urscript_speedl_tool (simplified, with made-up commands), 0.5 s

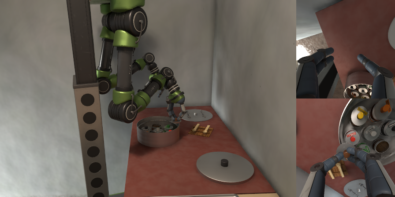R 136 518 1273, 0 100 -1, -82 1 57, 6, tips 0 -12 144, 12 11 146, -12 11 146. L 19 484 1622, -16 98 7, 93 18 -33, 58, tips 0 38 145, 12 -37 147, -12 -37 147. Base. Camera 1448, -1 30 95, 100 3 0

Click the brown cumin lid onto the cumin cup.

right: speedl(in_tool([-0.063, 0.204, 0.002, 0.01, 0.01, -0.76]), a=5)
right: rq_move(255)
right: set_thumb([0.000, 0.000, 0.000])
right: set_index([0.000, 0.000, 0.000])
right: set_middle([0.000, 0.000, 0.000])
left: speedl(in_tool([0.000, 0.000, 0.000, 0.00, 0.00, 0.00]), a=5)
left: rq_move(136)
left: set_thumb([0.000, 0.000, 0.000])
left: set_index([0.000, 0.000, 0.000])
left: set_middle([0.000, 0.000, 0.000])
set_base([0.000, 0.000, 0.000])
